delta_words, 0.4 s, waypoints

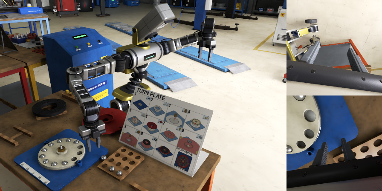R -223 734 917, 0 100 0, 82 0 57, 34. L 389 476 1476, 0 100 0, 54 0 -84, 70. Base. Camera 793, 1 45 89, 100 -1 0

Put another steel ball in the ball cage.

R right 47 down 11 near 23 ccw 19 L right 0 B500500500
